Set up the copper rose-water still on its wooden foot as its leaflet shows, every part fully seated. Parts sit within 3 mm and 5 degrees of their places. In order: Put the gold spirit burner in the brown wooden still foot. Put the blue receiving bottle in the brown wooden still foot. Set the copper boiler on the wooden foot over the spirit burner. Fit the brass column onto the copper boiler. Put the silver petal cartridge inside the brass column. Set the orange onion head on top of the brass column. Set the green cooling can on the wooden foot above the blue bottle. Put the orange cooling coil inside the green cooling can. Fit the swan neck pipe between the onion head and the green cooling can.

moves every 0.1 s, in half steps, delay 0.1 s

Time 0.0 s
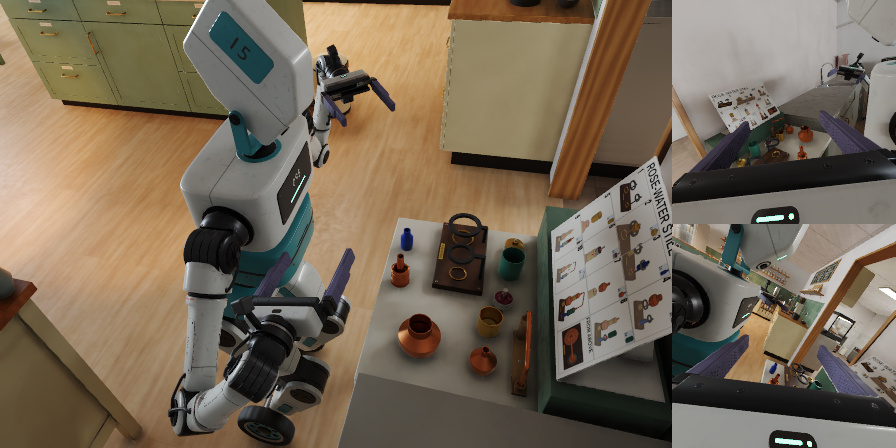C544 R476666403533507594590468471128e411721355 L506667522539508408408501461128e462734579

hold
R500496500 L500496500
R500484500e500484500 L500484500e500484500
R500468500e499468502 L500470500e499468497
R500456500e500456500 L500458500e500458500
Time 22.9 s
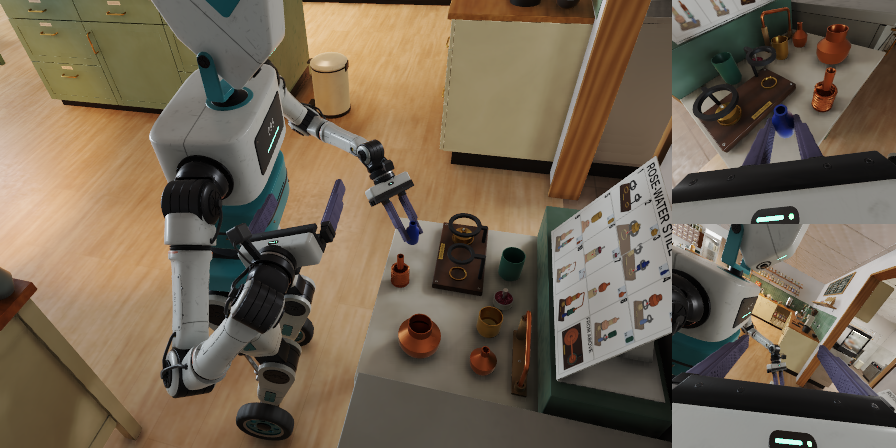C544 R473639418520507598593469483128e415694362 L535744485540564435415500447034e456707586

L568496437500488500500
L566510438500488500500
L554518450499490497500
L535524467
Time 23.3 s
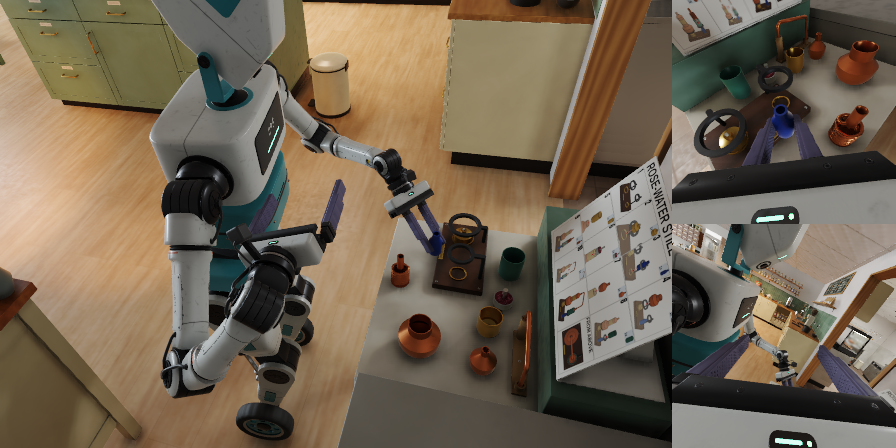C544 R473639418520507598593469483128e415694362 L549744471545565438420499440034e466712568

L518520484500496500500
L507512494500498500500
hold
hold
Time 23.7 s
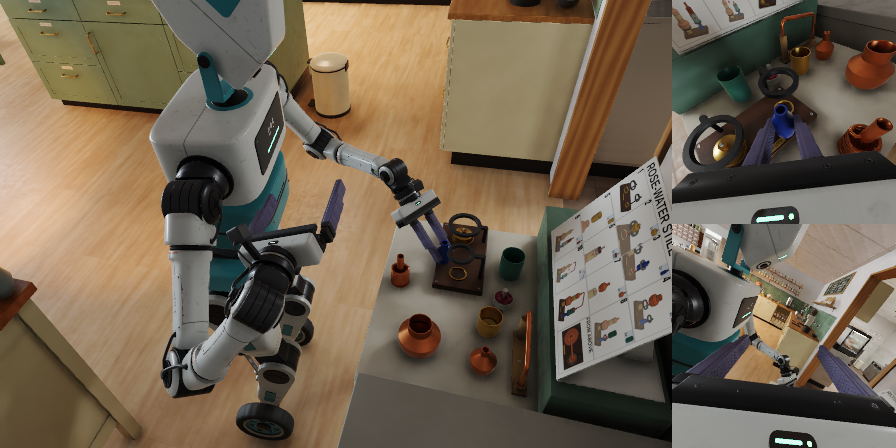C544 R473639418520507598593469483128e415694362 L552747468547564439421500439034e468713562

hold
L507502490
L515504476499500502500
L522502471
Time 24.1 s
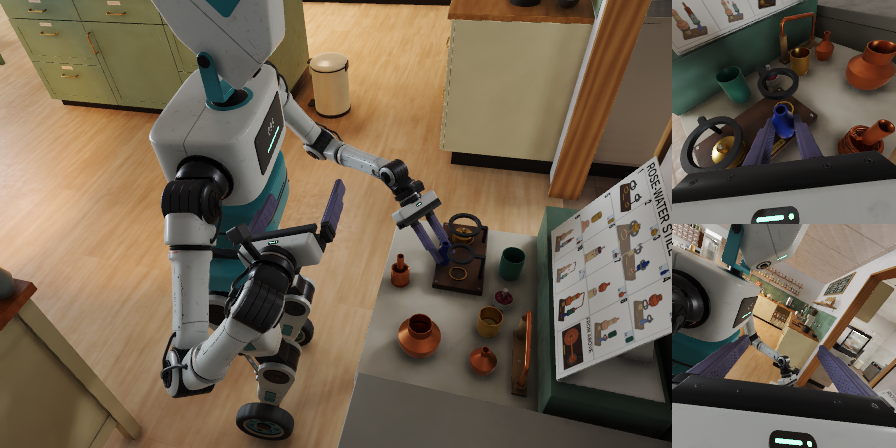C544 R473639418520507598593469483128e415694362 L553747466547564439421500439034e469713561

L523500469
L524498471
L521500472
L517502477
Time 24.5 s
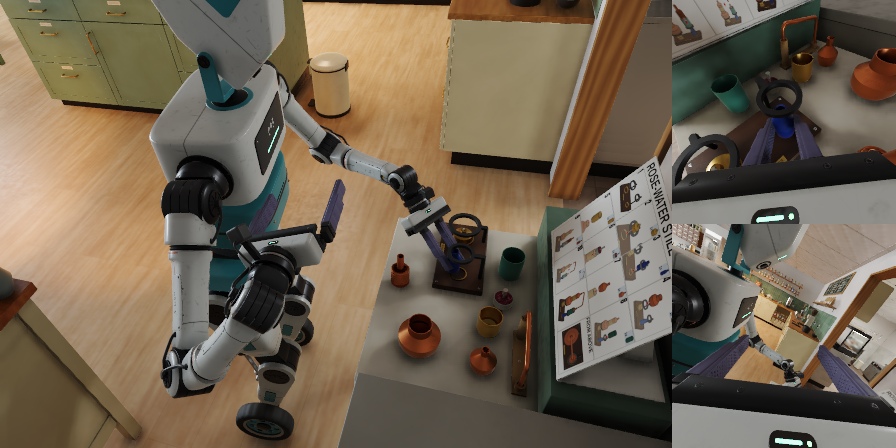C544 R473639418520507598593469483128e415694362 L558747460546564439421499439034e474712554

L511504485
L505506494
L503512499
hold
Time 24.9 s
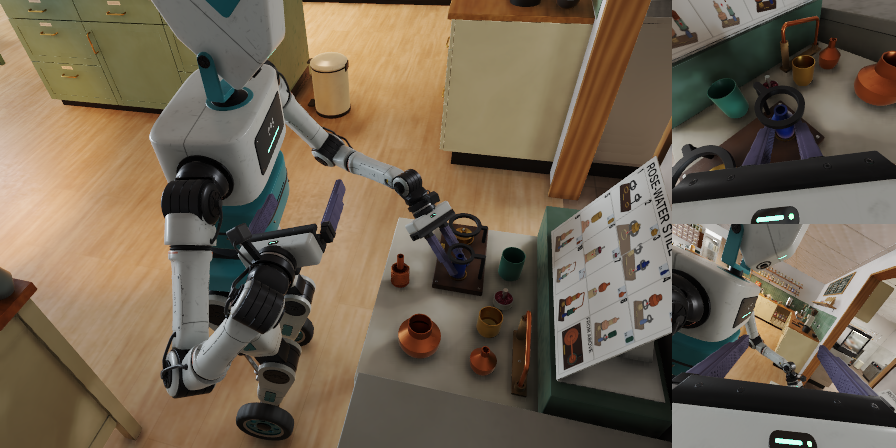C544 R473639418520507598593469483128e415694362 L560749457547564439421499439034e476712550

hold
hold
L499502502500500500540
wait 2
L500502500
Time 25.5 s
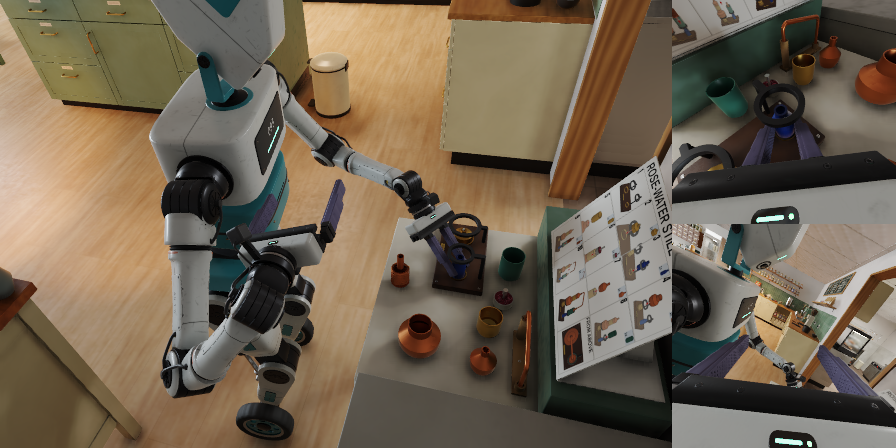C544 R473639418520507598593469483128e415694362 L560749457547564439421499439034e475712550

hold
hold
hold
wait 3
L490484513
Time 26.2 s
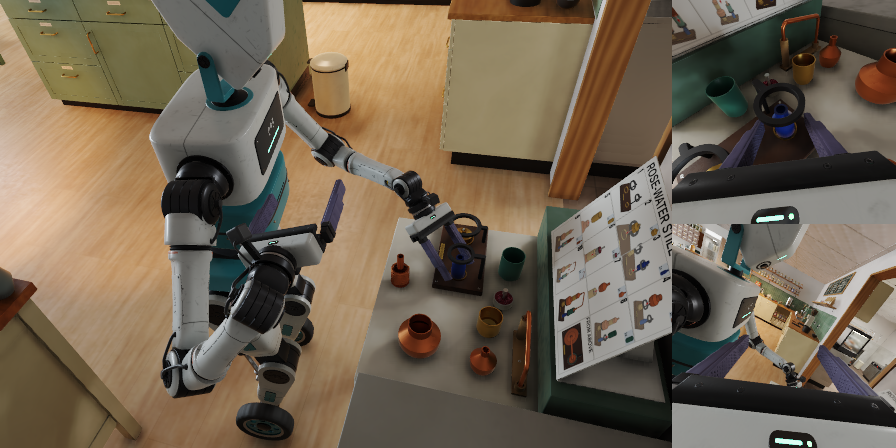C544 R473639418520507598593469483128e415694362 L560750457547564439421499439074e476712550

L479470528
L472462538
L468456541
L467446540500504500500
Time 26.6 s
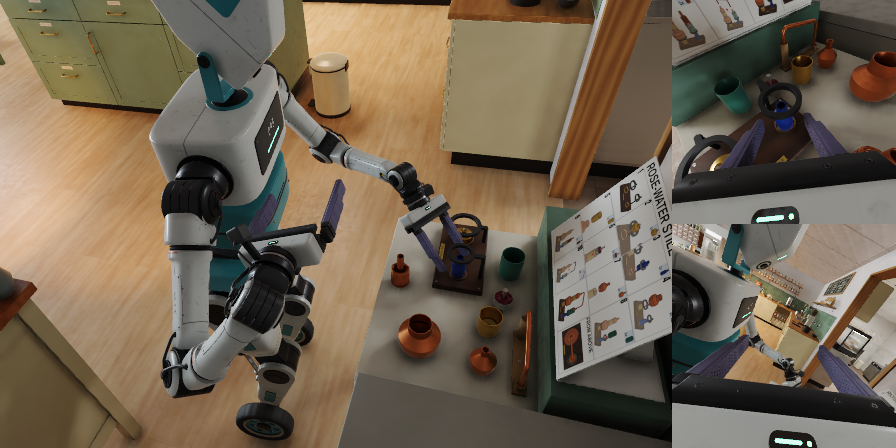C544 R473639418520507598593469483128e415694362 L556743463547564439421499439074e472712559

L466436537502508501500
L466432526502510501500
L467436509502512501500
L467456476502516501500
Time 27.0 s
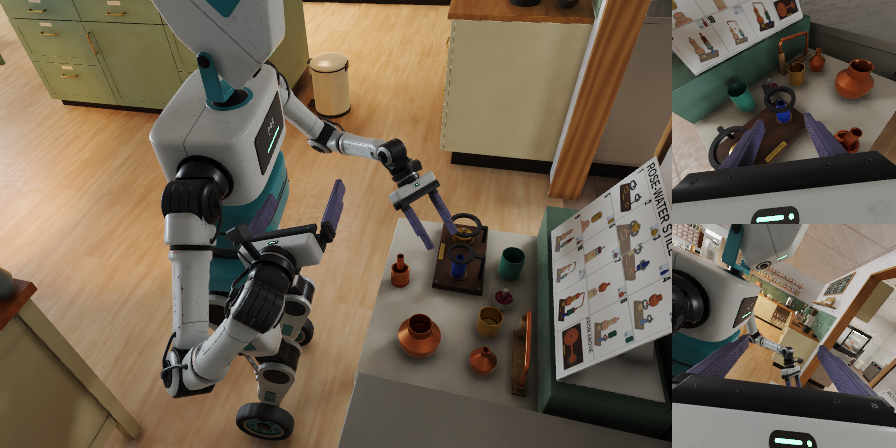C544 R473639418520507598593469483128e415694362 L549731470544565438419500442074e472710566

L469474442499518502500
L469490413499518502500
L468496400502518501500
L466500395502518501500
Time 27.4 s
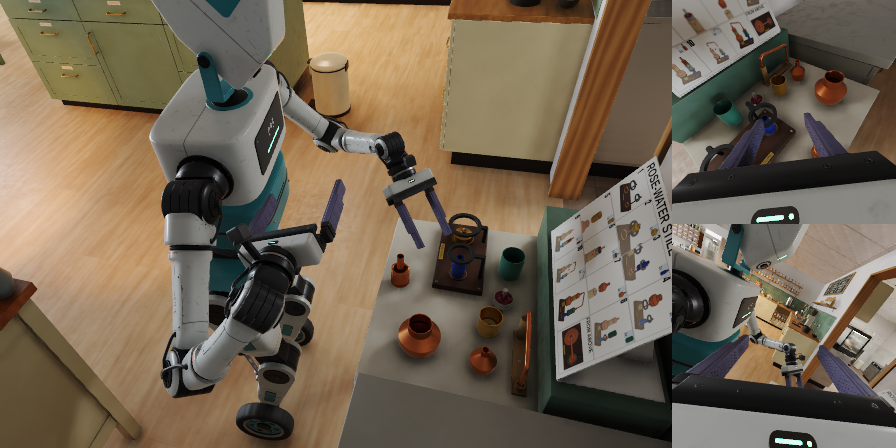C544 R473639418520507598593469483128e415694362 L541724456535565433411500454074e479708557

L466500395502518501500
L466500395503518499500
L466502397500518500500
L465512403500516500500
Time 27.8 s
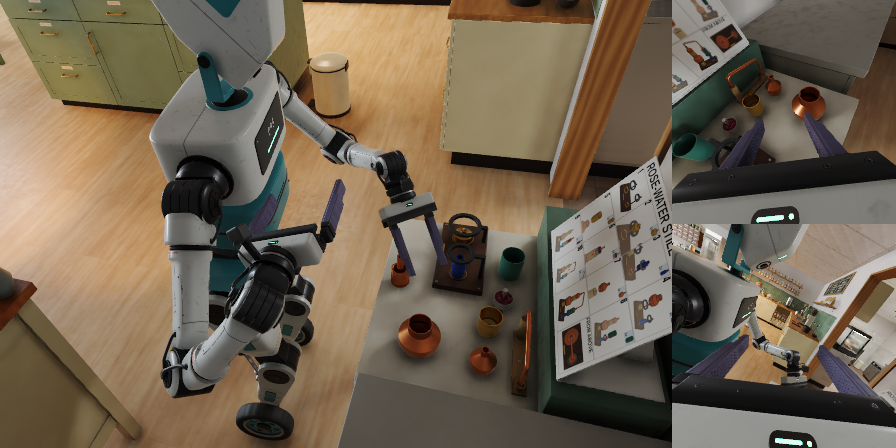C544 R473639418520507598593469483128e415694362 L534724433525567430406500467074e484706540

L465522416500514500500
L473522439500510500500
L481518460
L490510482
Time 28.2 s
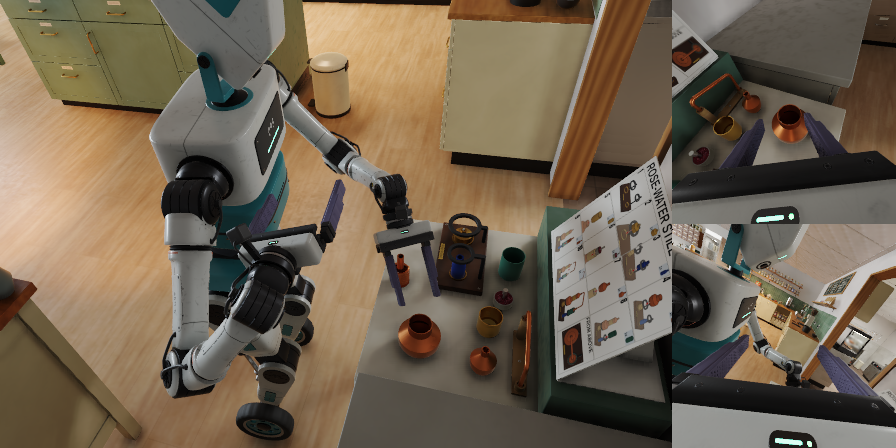C544 R473639418520507598593469483128e415694362 L527729416518567428403500476074e484705530

hold
hold
L500500500
L501502498500502500514
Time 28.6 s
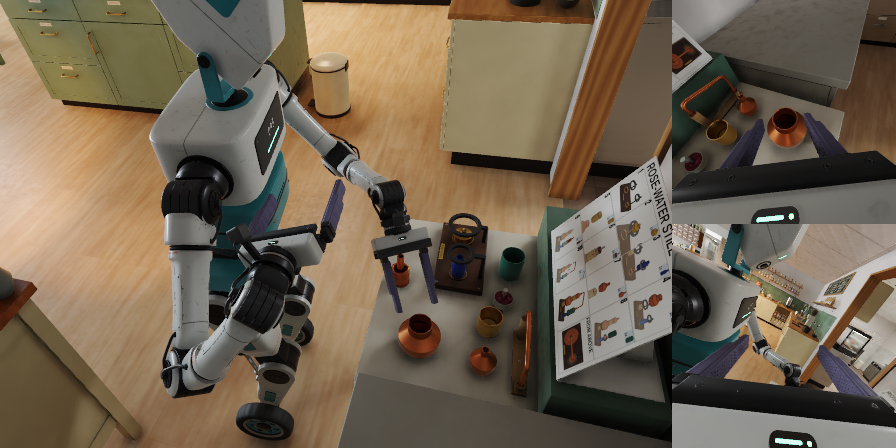C544 R473639418520507598593469483128e415694362 L526729415518567428403500475074e484705529

L503516488
L505528478e489504480
L506538472
L507540470
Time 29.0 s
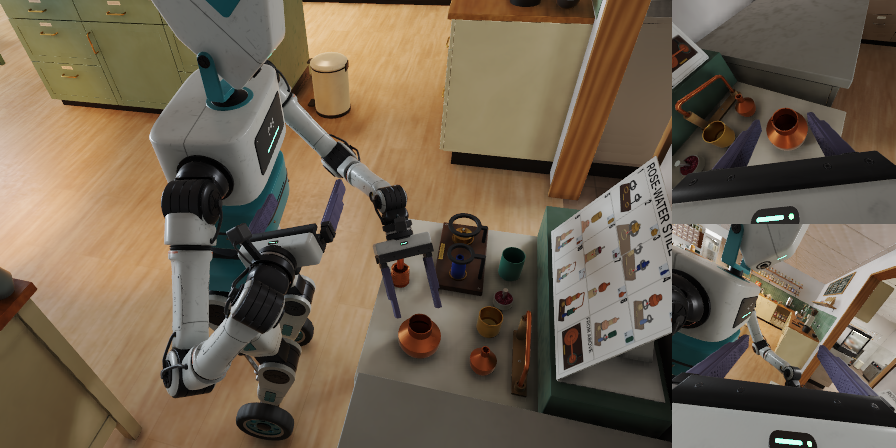C544 R473639418520507598593469483128e415694362 L527734412517567428403500477088e483705525

L506532476
L503522484
L501510492
hold
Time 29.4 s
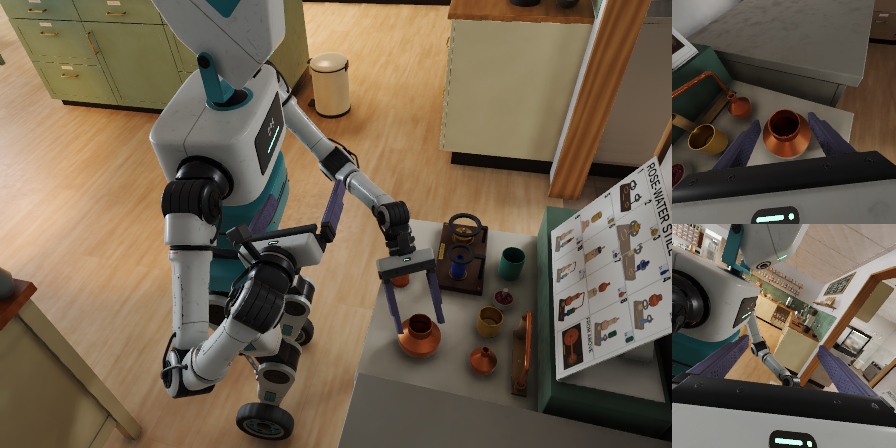C544 R473639418520507598593469483128e415694362 L528740407517567428403500477088e482705522

L502500501
hold
L500500500500498500460
L500500500500500500460
L498500499500500500460
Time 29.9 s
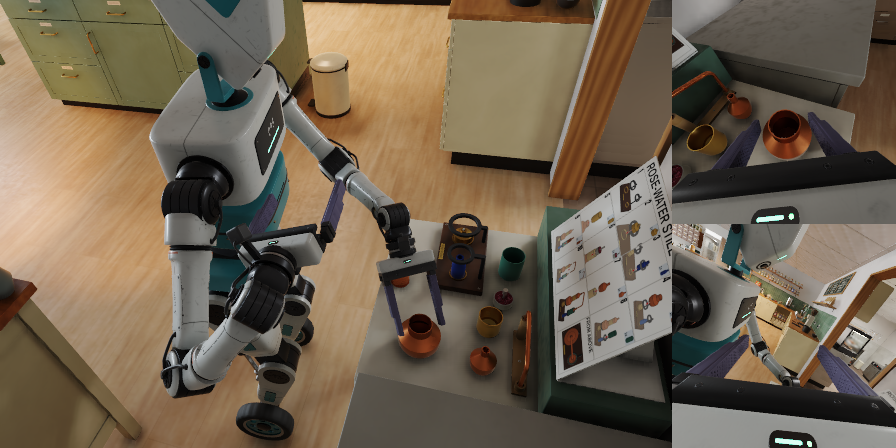C544 R473639418520507598593469483128e415694362 L528740407518567428403500476088e482705522

hold
L500500500500500500460
L500500500500500500460
L502496501500500500490
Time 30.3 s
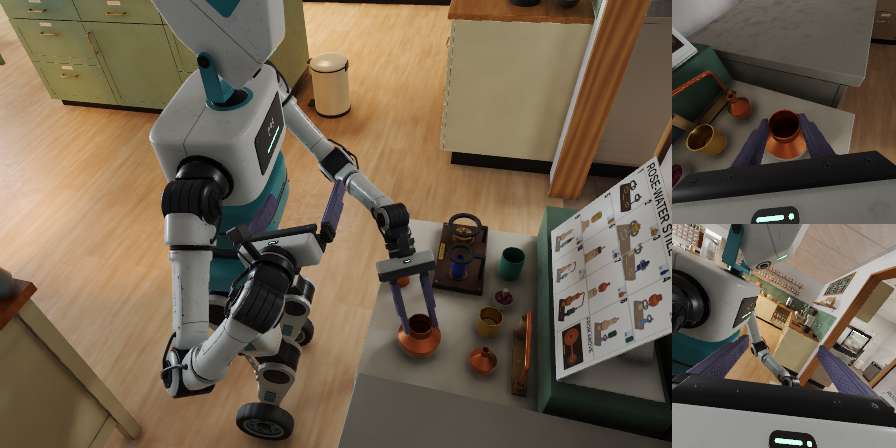C544 R473639418520507598593469483128e415694362 L528740407518567428403500476055e482705522

L503480503500500500490
L506458507500498500490
L511434520498492499500
L518420537498488499500
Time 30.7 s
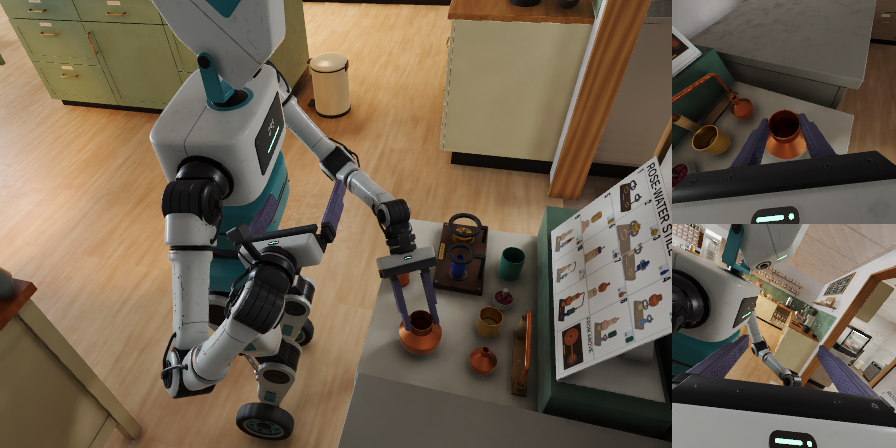C544 R473639418520507598593469483128e415694362 L529734408519567429403500474055e484704523

L527414547498486499500
L531416553500484500500
L536430567500482500500e514494528
L542444576498480499500
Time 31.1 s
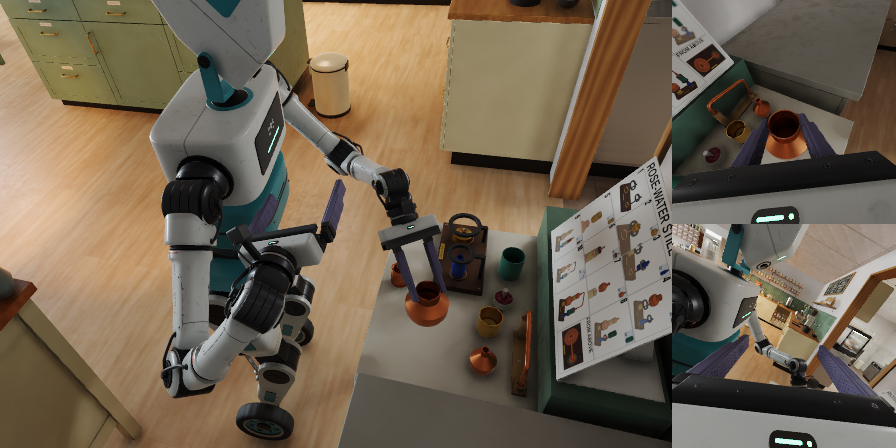C544 R473639418520507598593469483128e415694362 L534719418526567431406500465055e487702528

L546464587498478499500
L548476592500476500500
L549484595500476500500
L550486593500478500500
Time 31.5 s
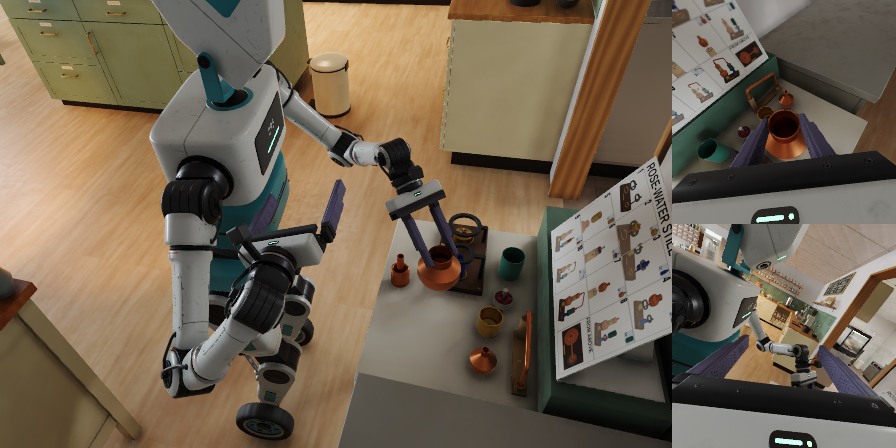C544 R473639418520507598593469483128e415694362 L544710436537567436413500450055e489702537

L547488594500478500500e494504548
L547488594500478500500e490504546
L547490594500478500500
L549492595500478500500
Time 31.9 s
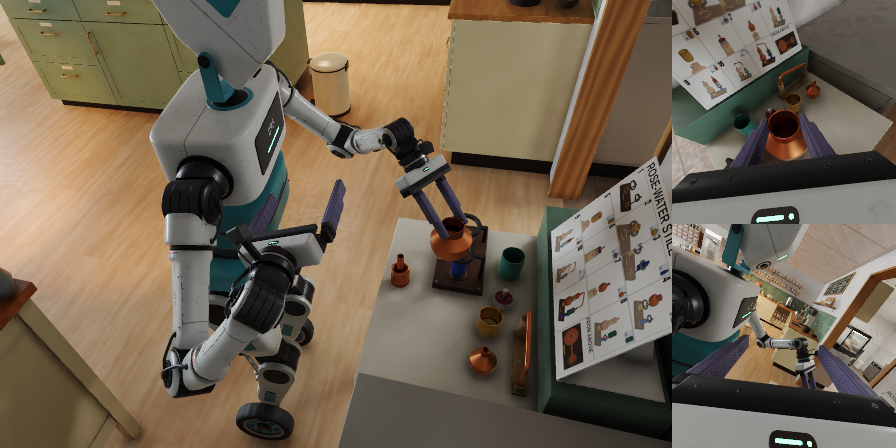C544 R473639418520507598593469483128e415694362 L554708457547567443423500436055e488703548

L547506594501478498500
L545520590501480498500
L540532582500482500500
L534540570500484500500
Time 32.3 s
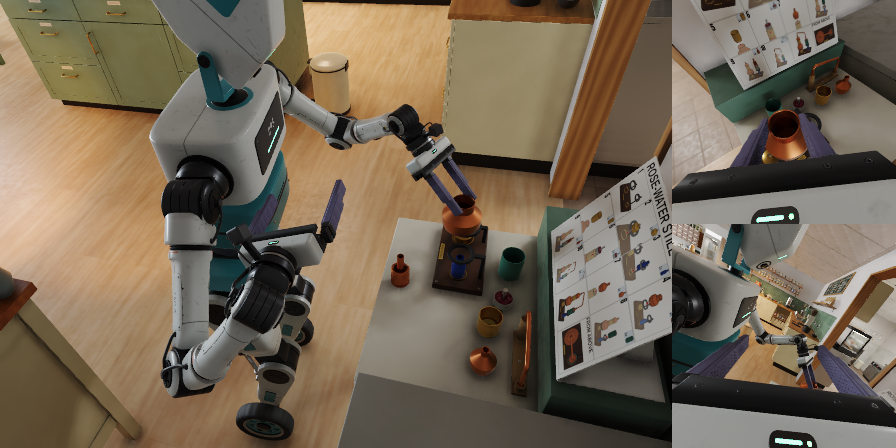C544 R473639418520507598593469483128e415694362 L565709477556567451434500425055e485703559

L523534550500490500500
L514522533500494500500
L507510514
L502502505501498498500
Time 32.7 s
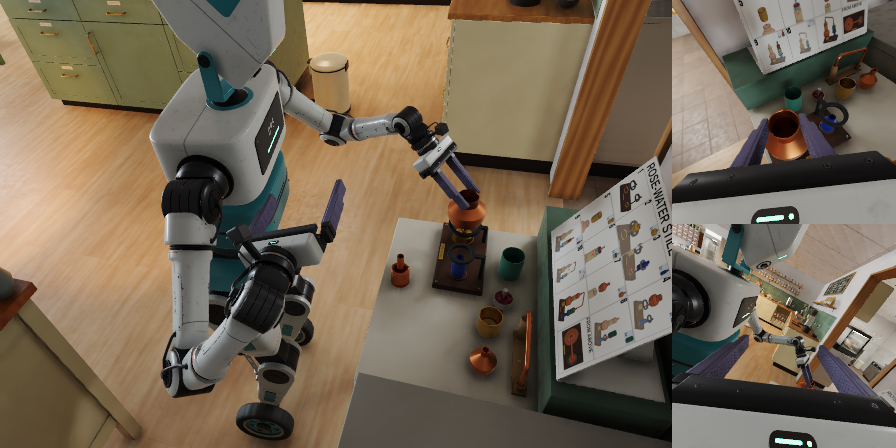C544 R473639418520507598593469483128e415694362 L570716489559567456440500420055e481704565

L500498500
hold
hold
hold
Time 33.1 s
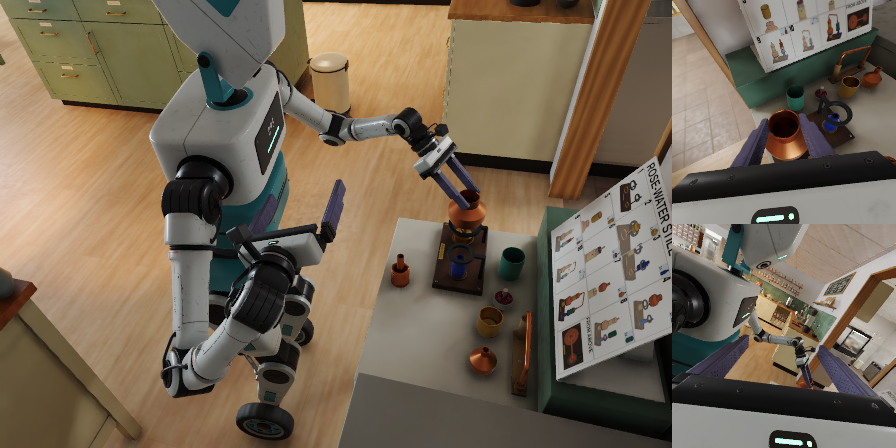C544 R473639418520507598593469483128e415694362 L571717489560567456441500419055e481704565

hold
L499496497
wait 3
L499506502
L499512502e491510496
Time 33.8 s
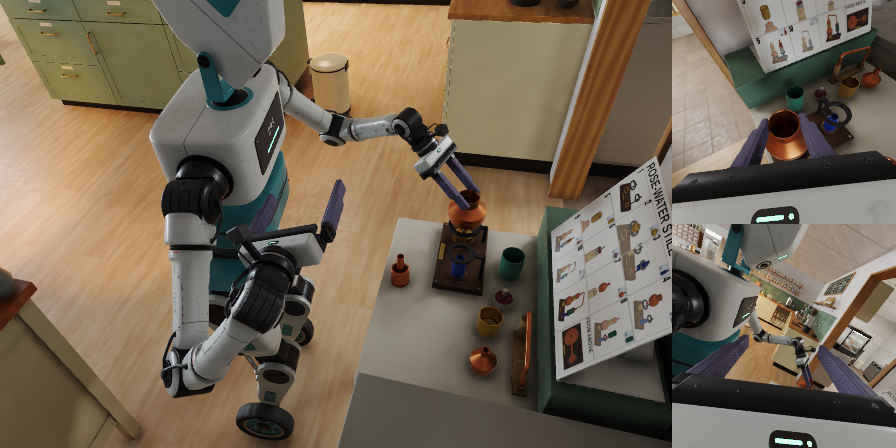C544 R473639418520507598593469483128e415694362 L571717489560567456441500419055e481704565

L499516502
L500516500
L500514500
L500512500
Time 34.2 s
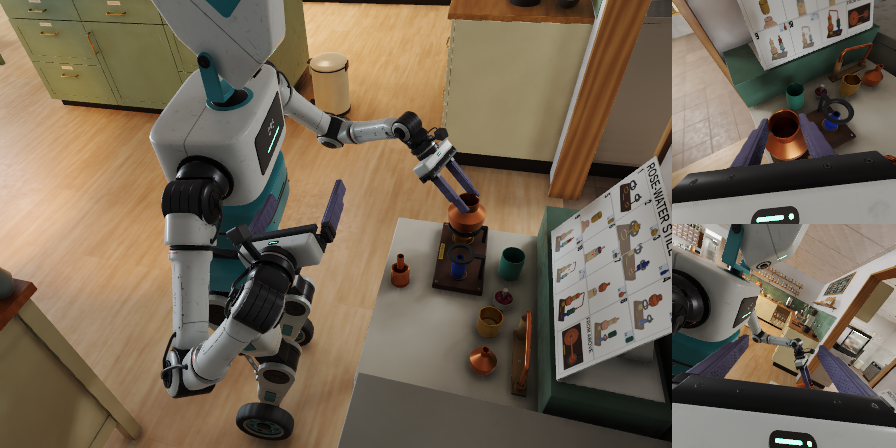C544 R473639418520507598593469483128e415694362 L571720489560567456441500419055e479706564

hold
L497502501
hold
hold
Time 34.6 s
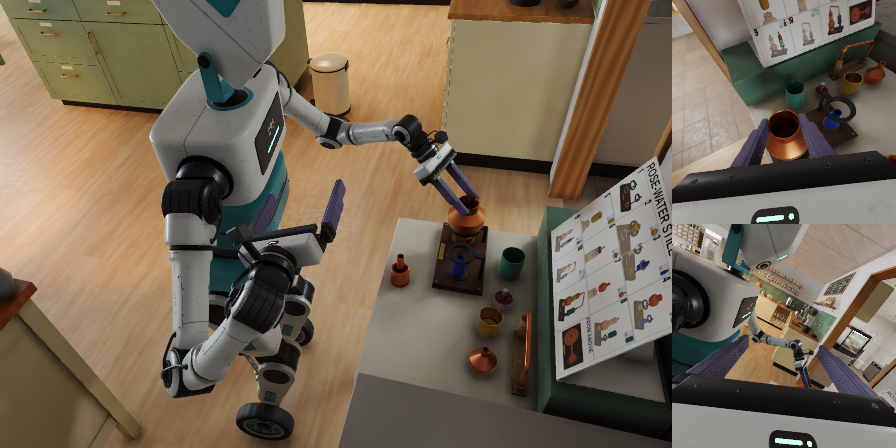C544 R473639418520507598593469483128e415694362 L571722489560567456441500419055e478706565

hold
hold
L500500500500500500521
hold
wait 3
